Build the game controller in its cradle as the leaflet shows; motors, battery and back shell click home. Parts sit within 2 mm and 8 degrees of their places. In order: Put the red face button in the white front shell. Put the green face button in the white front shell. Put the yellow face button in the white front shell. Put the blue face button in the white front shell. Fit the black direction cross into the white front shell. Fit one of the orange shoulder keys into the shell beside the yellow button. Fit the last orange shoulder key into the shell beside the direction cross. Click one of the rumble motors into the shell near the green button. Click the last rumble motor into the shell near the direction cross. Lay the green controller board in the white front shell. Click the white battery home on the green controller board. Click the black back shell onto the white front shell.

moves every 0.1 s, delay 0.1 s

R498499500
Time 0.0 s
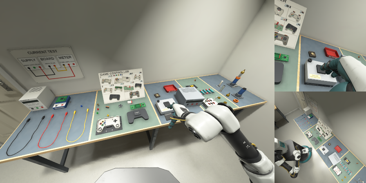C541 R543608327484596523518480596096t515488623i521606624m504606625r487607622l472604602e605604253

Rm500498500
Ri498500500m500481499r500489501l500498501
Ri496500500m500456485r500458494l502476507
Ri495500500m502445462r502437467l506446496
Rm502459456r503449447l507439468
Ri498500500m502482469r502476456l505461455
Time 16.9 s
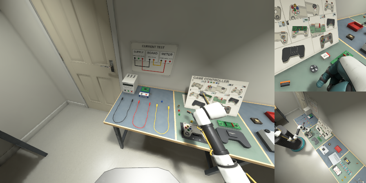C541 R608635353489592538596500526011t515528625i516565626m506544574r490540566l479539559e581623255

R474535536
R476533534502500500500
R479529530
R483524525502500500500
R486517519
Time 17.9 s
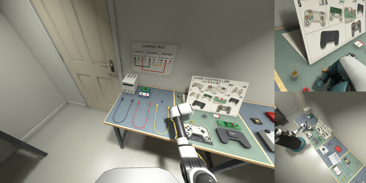C541 R593658375489591540596500527011t515528625i516565626m506544574r490540566l479539559e557626271

hold
hold
R500497498
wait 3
R500499500t500498500i500503500
R500501502
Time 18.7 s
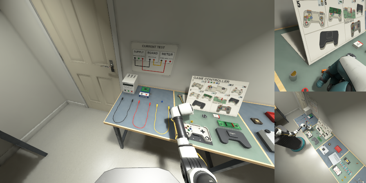C541 R594657375489591540596500527012t515528625i516565626m506544574r490540566l479539559e558626271

R500502503
R500502504i499501500
R500502504
R500502503
R500502503501500500500
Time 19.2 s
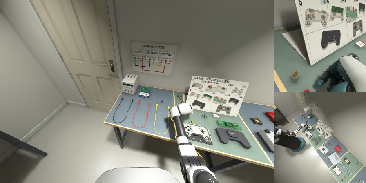C541 R594659377489591540596500527014t515526625i515567626m506544574r490540566l479539559e558626272

R499503503
R499503503
R498503503
R498503503
R498503503
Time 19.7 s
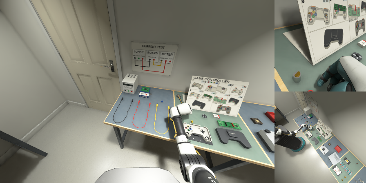C541 R594662379489591541596500527014t515526625i515567626m506544574r490540566l479539559e557625274

R498503502
R498503502
R498503502
R498503503
R498502503
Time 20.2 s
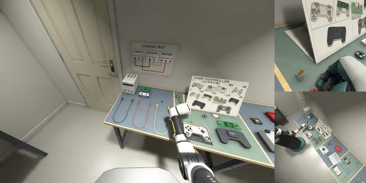C541 R594664381489591541596500527014t515526625i515567626m506544574r490540566l479539559e556624275

R498503502
R499503501
R500504500
R500502499
R499503499
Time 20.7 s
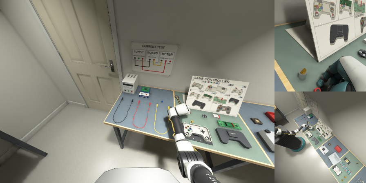C541 R594667382489590541596500527014t515526625i515567626m506544574r490540566l479539559e555624277

R499505498
R499498499
hold
Ri500501499
hold
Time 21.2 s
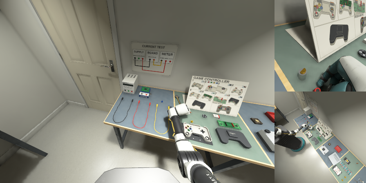C541 R594667382489591541596500527014t515526625i515567626m506544574r490540566l479539559e555623277

hold
Rt499500500
R499498498
R499496498
R499494498i500500501
hold
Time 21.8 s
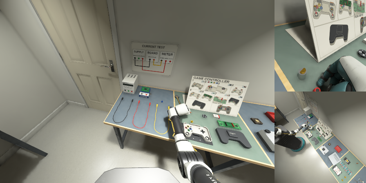C541 R593666382489591541596500527015t515526625i515568625m506544574r490540566l479539559e555624276

hold
Rt501503500i500497500
Rt500506500i500494500
Ri500494500
Rt500505500i500494500
Rt500505500i500493500
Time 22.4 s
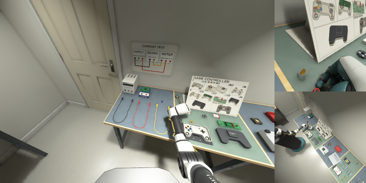C541 R593666382489591541596500527008t515531625i515564626m506544574r490540566l479539559e555624276

Rt500505500i501493500
Rt500505500
Rt500504498i501494498
Rt501508497i501492497m500500498r500500498l500500498
Rm500500497r500500497
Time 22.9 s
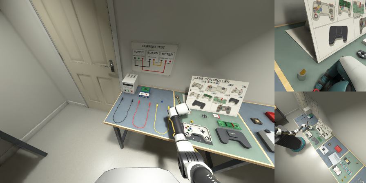C541 R593665382489591541596500527002t515534625i516558626m506544574r490540566l479539559e556624276

Rt501511497i502490497m500500497l501500497
Rt501511497m500500497r500500497
Rt501509498i501492498m500500497r500500497l501501498
Rm500500497l500500498
Rm500500497r500500497l500500498
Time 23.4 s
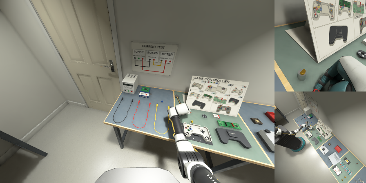C541 R593665382489591541596500527001t515535625i516558626m506544569r490540561l479540556e556624276

Rm500500497r500501498l500501498
R498499499
hold
Rr499501499
Rl500500499
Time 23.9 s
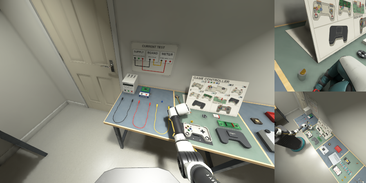C541 R593665382489590541596500527001t515535625i516557626m506544566r490541559l479541553e555624276

hold
Ri501491497
R499496499t501511497i502489496m500501499r500501499
R499485499t501513496i502488496m500501498r500501498l500501499
R499472497500499500500t501510497i502491497m500501498
R499459490500495500500t501509498i501493498m500500499r500500499
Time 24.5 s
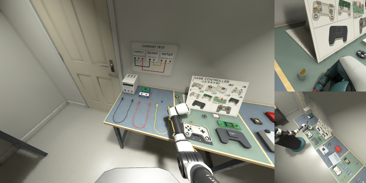C541 R593662381489591541596500527001t515535625i516557626m506545565r490543557l478541552e556624276

R500456479500492500500
R500458466500490500500t501509497i501492497m500499501r500500501l501499501
R499467455500489500500t501510497i501490497
R498476449500489500500t501511496i502488496m500500499r500500499l501500500
R497483446500489500500t501513496i502487496l500501499
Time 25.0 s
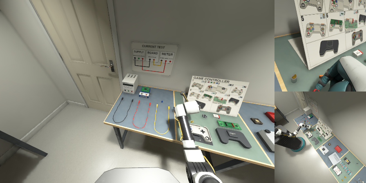C541 R593645369484591539592500539001t515535625i516557626m506544565r490542558l478541552e564627264

R497489444500489500500t501514495i502485495
R497494444500489500500t502516495i503484494r500501499
R498499446500490500500i503484494m500500499
R498503451500490500500
R498508458500491500500
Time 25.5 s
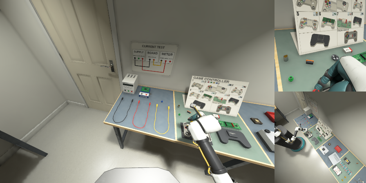C541 R592641340477591536583499556000t515535625i517557626m506545563r490543556l478542551e595616227

R497512467499492501500
R497514479499495501500
R497513489500496501500t501511496i501489496
R498509496500498500500t501508498i500493498
R499503500m500500501r500500501
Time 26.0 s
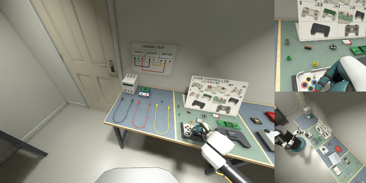C541 R591647327472590533576500565001t515535625i516557626m506545563r490543556l478542551e608599217

Rm500500502r500499501l501499501
Ri501491497r500499501
hold
hold
hold
